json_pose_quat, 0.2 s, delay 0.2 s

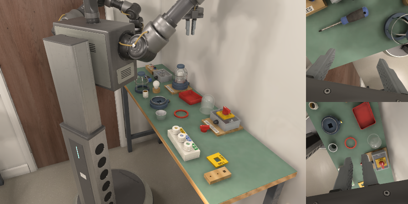R 418 -309 1290, 0 0 -100, 78 -63 0, 17. L 550 149 1068, 0 0 -100, -93 -37 0, 78. Base. Camera -696 -846 1585, 71 50 -50, 57 -82 -2
{"right": {"position": [0.418, -0.309, 1.290], "rotation": [0.001, -0.903, -0.430, -0.001], "gripper": 0.017}, "left": {"position": [0.550, 0.149, 1.068], "rotation": [0.001, -0.827, 0.562, 0.001], "gripper": 0.078}, "base": [0.000, 0.000, 0.000]}

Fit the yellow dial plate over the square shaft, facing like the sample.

{"right": {"position": [0.417, -0.310, 1.290], "rotation": [0.002, -0.903, -0.430, 0.000]}, "left": {"position": [0.551, 0.148, 1.069]}, "base": [0.000, 0.000, -0.161]}
